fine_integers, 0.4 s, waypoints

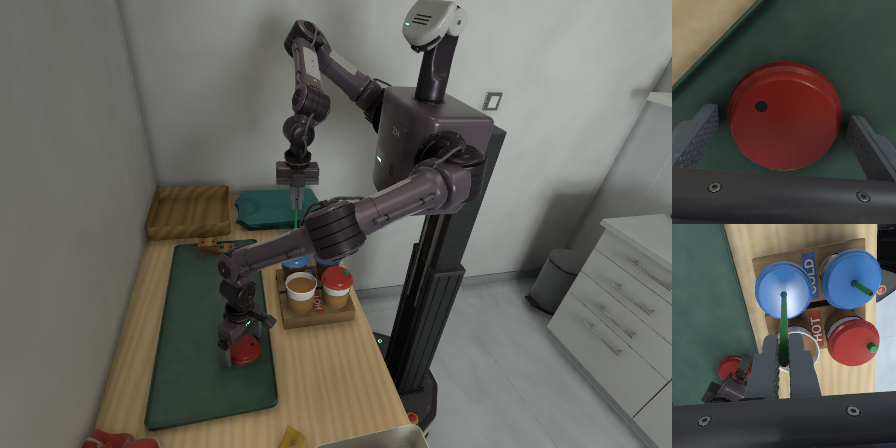R 367 -45 321, 0 0 -100, -100 8 0, 7. L 535 172 19, 0 0 -100, 70 71 0, 103. Base. Camera 515 817 838, -25 -80 -55, -97 24 9
36650,-4469,32085,-21255,23093,42,750,53505,17175,1921,11928,29051,17,10350,0,0,0

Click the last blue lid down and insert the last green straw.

36570,-4482,25304,-21258,23097,44,856,53501,17190,1926,11924,29056,17,10350,-1,12,3
